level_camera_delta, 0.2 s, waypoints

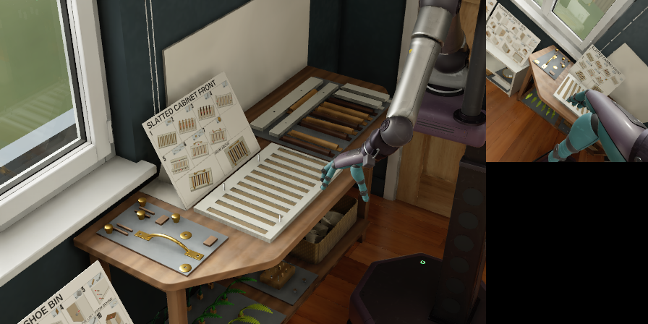R 255 1126 1565, 0 100 0, -87 0 50, 96, tips 15 -12 123, 21 106 124, 4 106 125, -13 107 122, -28 104 102. Base. Camera 1382, -1 55 83, 100 1 0

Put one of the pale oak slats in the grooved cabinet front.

R501501498500500500500 B479480461
